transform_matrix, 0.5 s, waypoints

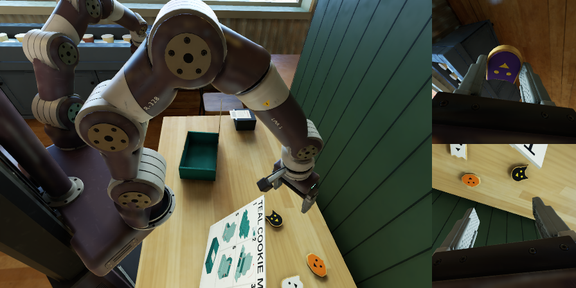R 332 -450 1062, 18 -13 -98, 25 97 -8, 84. L 541 474 1123, 28 49 -83, -90 -18 -40, 52. Base. Camera -47 -473 1545, 57 44 -69, 64 -77 3
right matrix: -0.952 0.248 0.177 0.332 0.228 0.965 -0.129 -0.450 -0.203 -0.083 -0.976 1.062; gripper: 0.084
left matrix: 0.345 -0.897 0.276 0.541 -0.855 -0.179 0.487 0.474 -0.387 -0.404 -0.829 1.123; gripper: 0.052
base: 0.000 0.000 0.000

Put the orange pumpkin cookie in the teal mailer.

right matrix: -0.926 0.370 0.078 0.341 0.366 0.929 -0.059 -0.566 -0.094 -0.026 -0.995 0.917
left matrix: 0.346 -0.897 0.276 0.541 -0.855 -0.180 0.487 0.473 -0.387 -0.404 -0.829 1.123; gripper: 0.050
